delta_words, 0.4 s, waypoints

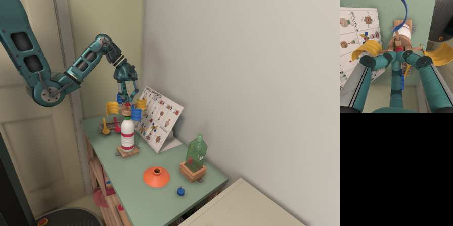R -159 285 705, 11 99 2, -99 12 -9, 0, tips 0 -7 153, 6 4 152, -7 4 152. Base. Camera 587, 5 43 90, 99 -11 0

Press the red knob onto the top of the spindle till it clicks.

R right 5 down 3 away 4 tipaway 0 open 2t500498500i502501500m499501500 B500500500
